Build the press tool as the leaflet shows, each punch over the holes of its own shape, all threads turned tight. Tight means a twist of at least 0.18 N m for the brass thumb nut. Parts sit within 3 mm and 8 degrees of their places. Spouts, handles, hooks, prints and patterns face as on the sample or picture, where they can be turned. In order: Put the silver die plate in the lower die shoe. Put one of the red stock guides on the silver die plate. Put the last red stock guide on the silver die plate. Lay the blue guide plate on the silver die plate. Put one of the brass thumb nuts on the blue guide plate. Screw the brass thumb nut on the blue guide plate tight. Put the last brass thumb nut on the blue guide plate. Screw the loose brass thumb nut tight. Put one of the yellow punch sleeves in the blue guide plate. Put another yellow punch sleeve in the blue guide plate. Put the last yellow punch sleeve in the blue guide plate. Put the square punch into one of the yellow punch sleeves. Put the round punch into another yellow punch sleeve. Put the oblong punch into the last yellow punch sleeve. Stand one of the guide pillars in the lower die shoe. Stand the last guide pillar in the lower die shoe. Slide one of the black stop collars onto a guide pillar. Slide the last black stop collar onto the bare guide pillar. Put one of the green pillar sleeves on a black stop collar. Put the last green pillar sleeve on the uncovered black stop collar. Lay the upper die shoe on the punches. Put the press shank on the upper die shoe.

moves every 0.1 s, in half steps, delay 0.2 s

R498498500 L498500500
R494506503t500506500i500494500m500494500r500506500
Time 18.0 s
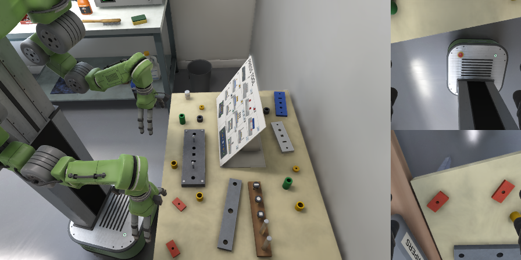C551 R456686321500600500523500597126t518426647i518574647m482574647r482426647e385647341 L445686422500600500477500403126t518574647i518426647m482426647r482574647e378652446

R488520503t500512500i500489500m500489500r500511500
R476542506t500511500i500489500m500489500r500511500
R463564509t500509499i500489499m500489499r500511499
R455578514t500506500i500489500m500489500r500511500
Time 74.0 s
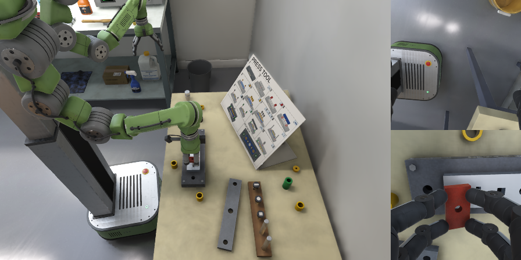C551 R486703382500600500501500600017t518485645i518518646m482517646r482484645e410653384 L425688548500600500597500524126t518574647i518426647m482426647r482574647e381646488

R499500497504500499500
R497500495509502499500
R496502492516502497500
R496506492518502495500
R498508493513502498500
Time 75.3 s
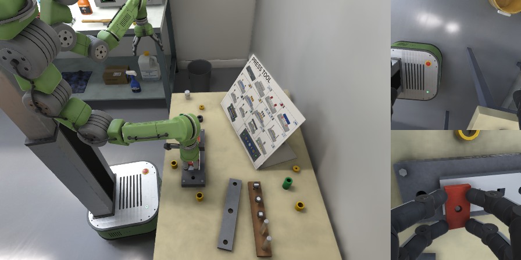C551 R486707381503599514504486599017t518485645i518518646m482517646r482484645e408655382 L425688548500600500597500524126t518574647i518426647m482426647r482574647e381646488

Rt500510496i500483493m500483493r500514495
R496500499
R496508499
R498516499
R498522499
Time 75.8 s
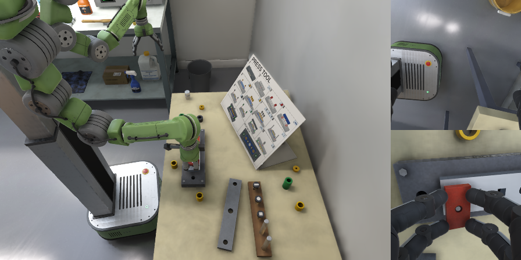C551 R486708381503599514503486599017t518485645i518518646m482518646r482485645e408655382 L425688548500600500597500524126t518574647i518426647m482426647r482574647e381646488

R498524499
R498520499
R496512499
hold
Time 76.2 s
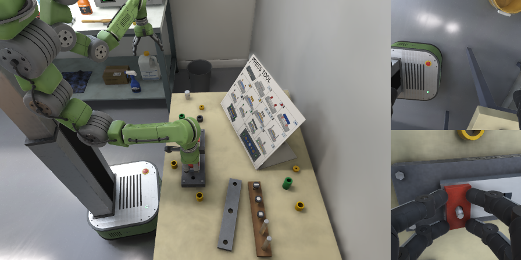C551 R486712381503599514503486599017t518485645i518518646m482518646r482485645e408656382 L425688548500600500597500524126t518574647i518426647m482426647r482574647e381646488

hold
R496510499501500503500
R497508497506498502500
R499502497508498501500
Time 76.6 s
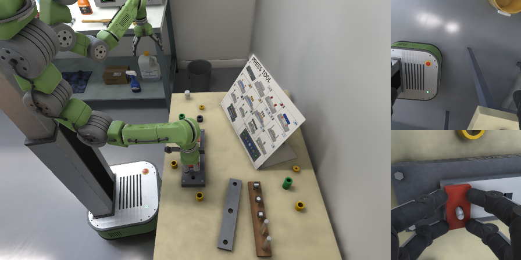C551 R486712381503599515503485599017t518485645i518518646m482518646r482485645e408656382 L424688548500600500597500524126t518574647i518426647m482426647r482574647e381646488

R499494497508498501500
R499496497506498500500
R498500499
R498502499500500500500
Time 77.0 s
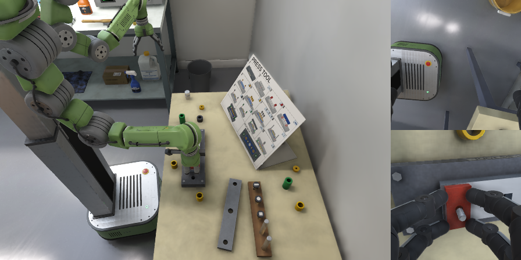C551 R486712380502598521502479598017t518485645i518518646m482518646r482485645e409656381 L425688548500600500597500524126t518574647i518426647m482426647r482574647e381646488

R498504499
hold
hold
hold
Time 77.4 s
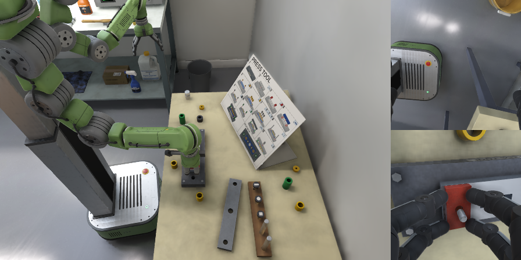C551 R486713380502598521502479598017t518485645i518518646m482518646r482485645e409656381 L425688548500600500597500524126t518574647i518426647m482426647r482574647e381646488

R498498499t500507497i500487495m500487495r500510496
R498496499t500503499i500495498m500495498r500504499
Rt500499500i500501500m500501500r500499500
Rt500498500i500501500m500501500
Rt500498500i500502500m500502500r500498500
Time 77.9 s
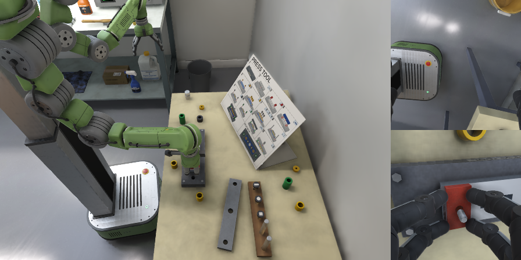C551 R486713380502598521502479598018t518485645i518519646m482518646r482485645e409656381 L425688548500600500597500524126t518574647i518426647m482426647r482574647e381646488

Rt500497500i500503500m500503500r500497500
Rt500494501i500506500m500506500r500493501
Rt500493501r500493501
R498492499r500494501
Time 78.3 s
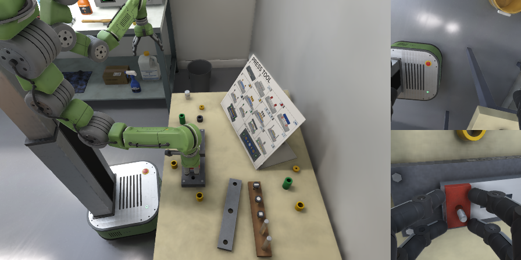C551 R486713380502598521502479598023t518482645i518521646m482521646r482482645e409656381 L425688548500600500597500524126t518574647i518426647m482426647r482574647e381646488

R498484499
R500472500500498500500t500498500r500498501
R501462504500494500500
R503456511501482503500
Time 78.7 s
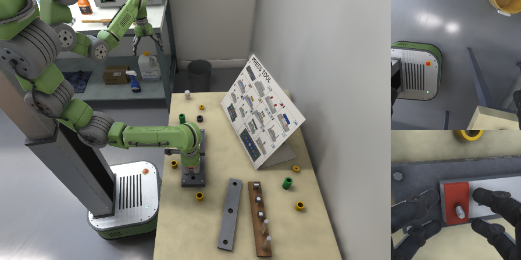C551 R486709380502598521501479598034t518475646i518525646m482525646r482475646e409655381 L425688548500600500597500524126t518574647i518426647m482426647r482574647e381646488

R504458520503468503500
R511466533505452504500
R514478542506440506500
R516484549509430505500
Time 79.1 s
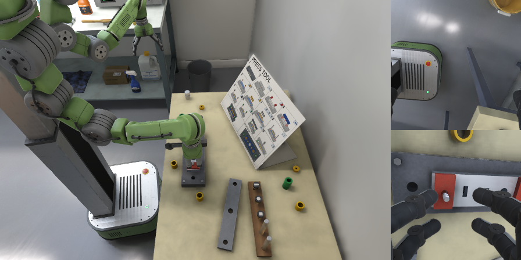C551 R487702384497597522485478596035t518475646i518525646m482525646r482475647e412653381 L425688548500600500597500524126t518574647i518426647m482426647r482574647e381646488

R515490551513428504500
R513492544516436503500
R509492537514446502500
R505494525510462501500
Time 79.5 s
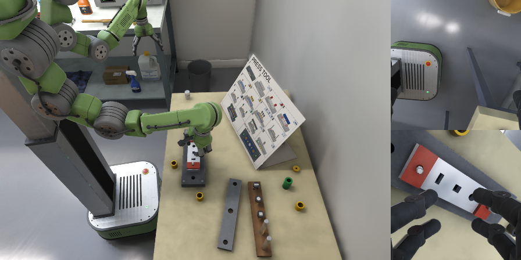C551 R490699395481595524441469575035t518475646i518525646m482525646r482475647e424646382 L425688548500600500597500524126t518574647i518426647m482426647r482574647e381646488

R503496516508478501500
R500498506504490499500
hold
R498498499500500500500
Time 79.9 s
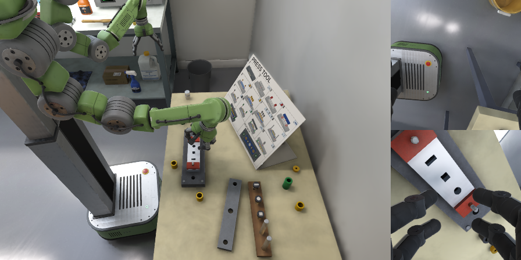C551 R491698400473593525425464555035t518475646i518525646m482525646r482475647e431642384 L425688548500600500597500524126t518574647i518426647m482426647r482574647e381646488

hold
hold
hold
B504499498
B512496494
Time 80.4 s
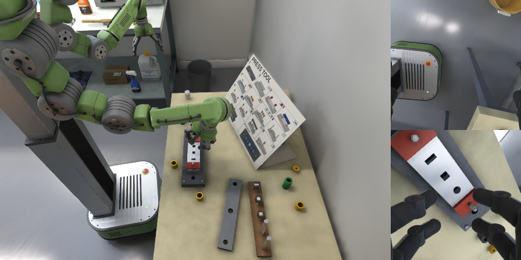C551 R491698400473593525425464555035t518475646i518525646m482525646r482475647e431642384 L425688548500600500597500524126t518574647i518426647m482426647r482574647e381646488

B522493490
B530490487
B537488484
R507506496 B543486480
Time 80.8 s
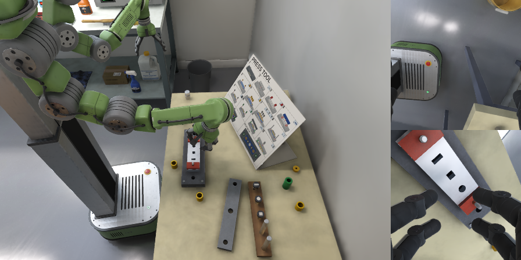C551 R496697397475593525426464556035t518475646i518525646m482525646r482475647e438642381 L433687546501600499598499522126t518574647i518426647m482426647r482574647e391646486

B548485478
B552483476
B553482476
B553482475
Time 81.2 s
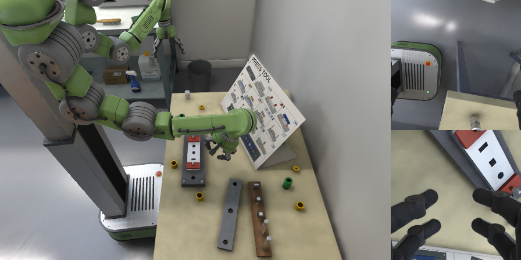C551 R515698385476593527429464561035t518475646i518525646m482525646r482475647e456642373 L461688538500600500599500516126t518574647i518426647m482426647r482574647e416646481

R496498497 B552483476
B550483477
B546484479
B542486481
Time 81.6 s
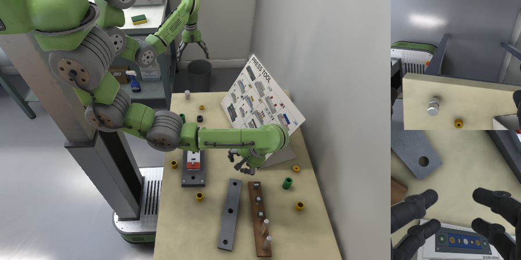C551 R533698371477593529434464565035t518475646i518525646m482525646r482475647e471642365 L490688527500600500600500509126t518574647i518426647m482426647r482574647e437646475

B535489484
B528492487
B519494491
B510497495
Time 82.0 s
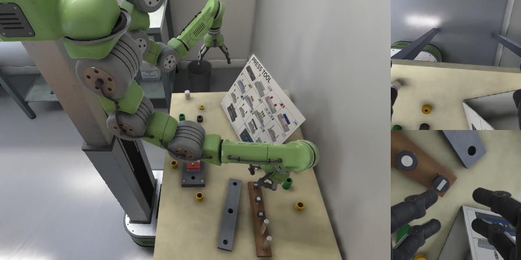C551 R550698357479593530438463569035t518475646i518525646m482525646r482475647e488642354 L516688515500600500600500503126t518574647i518426647m482426647r482574647e462646466

hold
hold
hold
hold
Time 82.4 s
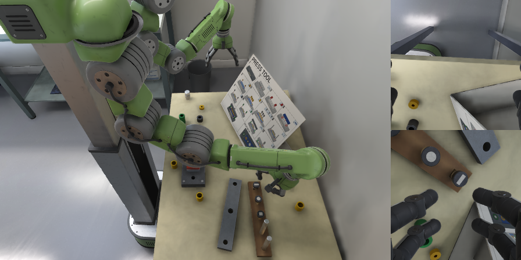C551 R553698354480593530439464570035t518475646i518525646m482525646r482475647e490642352 L521688513500600500600500502126t518574647i518426647m482426647r482574647e465646465

hold
hold
hold
hold
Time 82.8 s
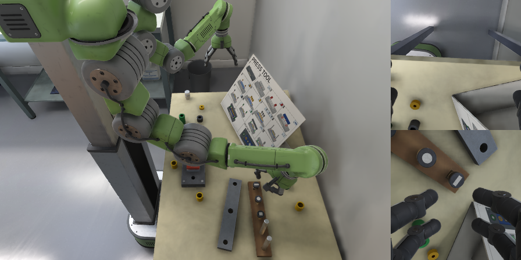C551 R553698355480593530439464570035t518475646i518525646m482525646r482475647e490642352 L521688514500600500600500502126t518574647i518426647m482426647r482574647e465646465

hold
hold
R501500506502492500500
R507506513506482499500
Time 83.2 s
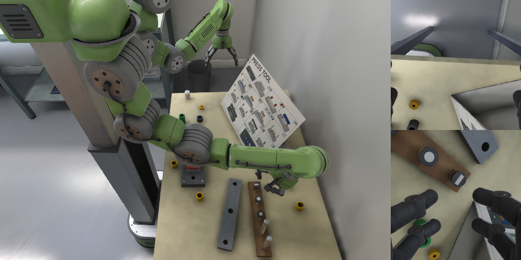C551 R553698354480593530439464570035t518475646i518525646m482525646r482475647e490642352 L521688513500600500600500502126t518574647i518426647m482426647r482574647e465646465

R514510521512466499500
R520514530520452498500
R525516540526440496500
R526518548531434493500
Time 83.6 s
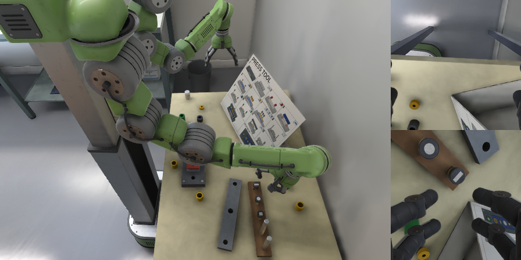C551 R554699357475592532429461559035t518475646i518525646m482525646r482475647e494640353 L521688513500600500600500502126t518574647i518426647m482426647r482574647e465646465

R524518550533436493500
R518518550533444493500
R512516551527456492500
R502514550519470494500
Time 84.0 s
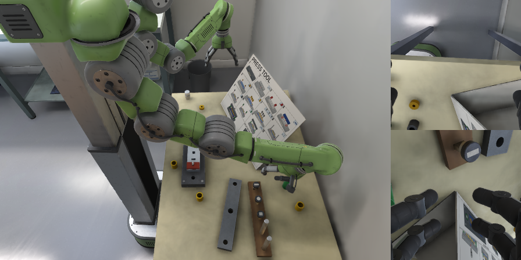C551 R560704369460584537411455504035t518474646i518525646m482525646r482475647e513631354 L521688513500600500600500502126t518574647i518426647m482426647r482574647e465646465

R490512549510486497500
R482508545504496498500
R479504534500500498500
R476504524
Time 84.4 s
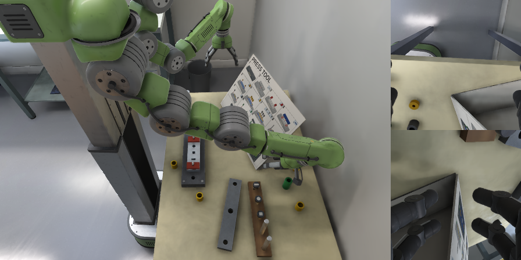C551 R561707379455580539411458482035t518474646i518525646m482525646r482475647e516630358 L521688513500600500600500502126t518574647i518426647m482426647r482574647e465646465

R473502512500504500500
R470500503500506500500
R464500499500506500500
R458500498502508500500
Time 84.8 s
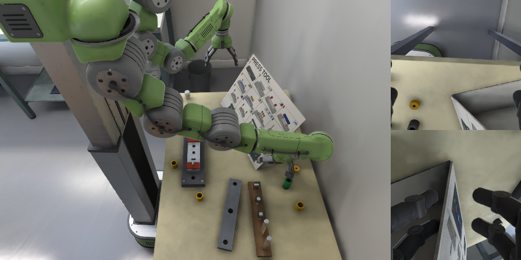C551 R556708385456581539410459483035t518474646i518525646m482525646r482475647e510635360 L521688514500600500600500502126t518574647i518426647m482426647r482574647e465646465

R454498498502510500500
R452498500500510500500
R454500500500510500500
R454500500500512502500
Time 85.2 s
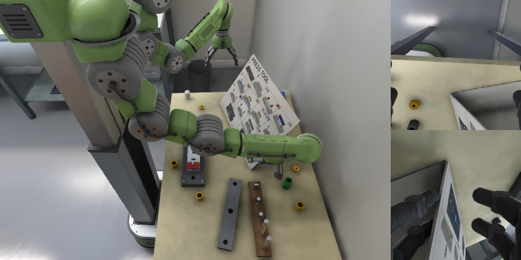C551 R547708384459581542409460489035t518474646i518525646m482525646r482474647e495643360 L521688513500600500600500502126t518574647i518426647m482426647r482574647e465646465

R456500502500510502500
R456500502502510500500
R460500501502510500500
R466500501500508502500
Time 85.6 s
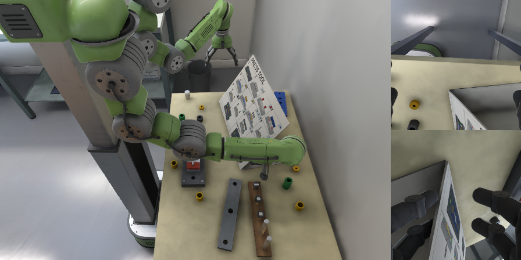C551 R538708385462581545409460496035t518474646i518525646m482525646r482474647e486646360 L521688513500600500600500502126t518574647i518426647m482426647r482574647e465646465

R476500500500504502500
R484500501500502500500
hold
R496500500
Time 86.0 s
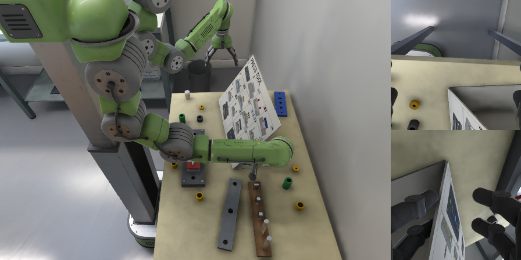C551 R531708385465581547409459501035t518474646i518525646m482525646r482474647e477648360 L521688513500600500600500502126t518574647i518426647m482426647r482574647e465646465

hold
hold
R492498499500502500500
R486498501
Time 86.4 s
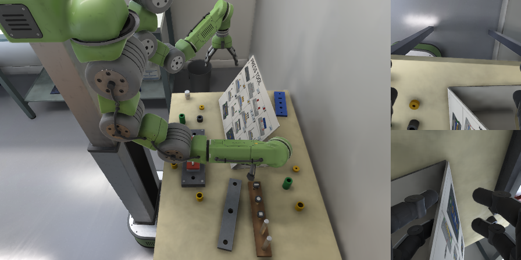C551 R531708385465581547409459502035t518474646i518525646m482525646r482474647e476649360 L521688513500600500600500502126t518574647i518426647m482426647r482574647e465646465

R478498502500504500500
R470498503502508500500
R462500503502508500500
R461500505500508500500
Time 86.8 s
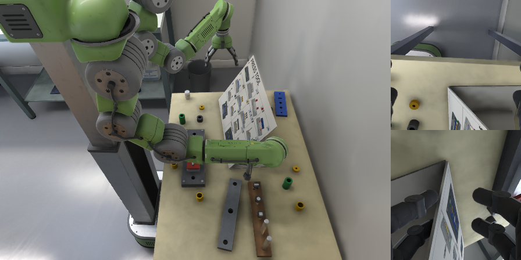C551 R527708386466581548409459504035t518474646i518525646m482525646r482474647e473649360 L521688513500600500600500502126t518574647i518426647m482426647r482574647e465646465

R472500504500506500500
R482500500500504500500
R495498494500504500500
R505496484498502500500
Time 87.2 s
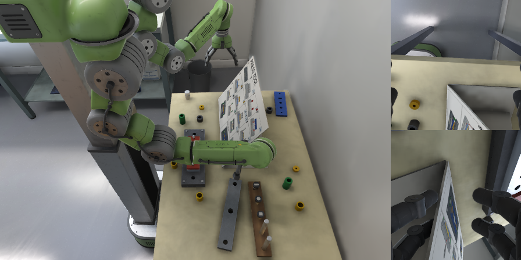C551 R520708387469581550409460510035t518474646i518525646m482525646r482474647e463651360 L521688513500600500600500502126t518574647i518426647m482426647r482574647e465646465

R511492469494500501500
R508490456492498501500
R504488450490498499500
R502488450490498499500
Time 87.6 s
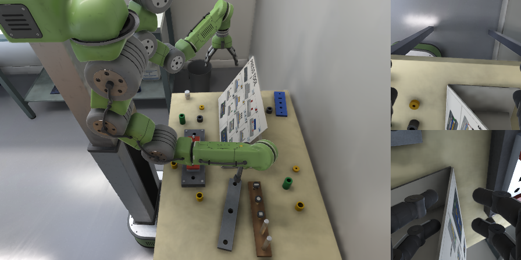C551 R522707382469582548409459512035t518474646i518525646m482525646r482474647e464650360 L521688513500600500600500502126t518574647i518426647m482426647r482574647e465646465

R501492460492498499500
R500494474494498499500
R499496488
hold
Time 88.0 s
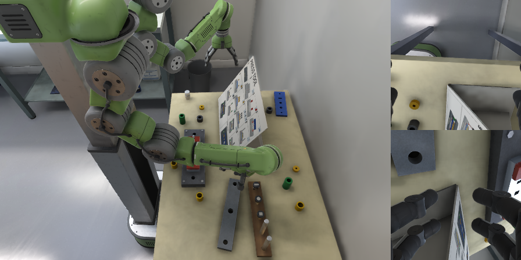C551 R523705372469585543409461513035t518474646i518525646m482525646r482474647e466647359 L521688513500600500600500502126t518574647i518426647m482426647r482574647e465646465

hold
R502496496494504499500 L508498501500492500500t500497500i500503500m500503500r500497500
R505490488490510499500 L522498502500480500500t500492500i500509500m500509500r500491500
R510482479482518498500 L542496506500462500500t500488500i500512500m500512500r500488500
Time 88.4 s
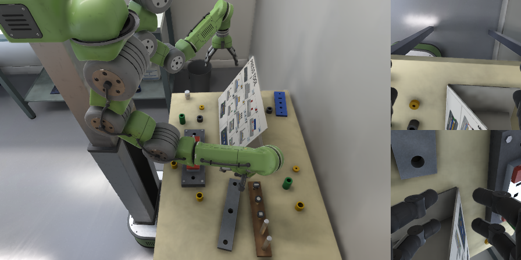C551 R523705371470586541409461515035t518474646i518525646m482525646r482474647e466646359 L522688514500600500600500504126t518573647i518427647m482427647r482573647e466646466

R513476469472526496500 L559496509500448500500t500489500i500511500m500511500r500489500
R517470463466532493500 L575494512500434500500t500492500i500511500m500511500r500489500
R522466458465538491500 L585494511500424498500t500494500i500511500m500511500r500489500
R522466456465540489500 L586494507500420498500t500495500i500511500m500511500r500489500
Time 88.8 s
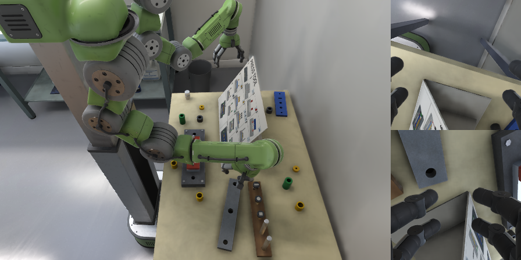C551 R526701366478592531412467534035t518474646i518525646m482525646r482474647e465646359 L532687515500600500594501534106t518561647i518439647m482439647r482561647e472647470

R520466456465540487500 L584494501500418500500t500495500i500511500m500511500r500489500
R517470459471538488500 L579496489500418500500t500493500i500511500m500511500r500489500
R515474465477532488500 L572498478502418498500t500492500i500510500m500510500r500490500
R510480473483522491500 L569498470502418498500t500491500i500505500m500505500r500495500
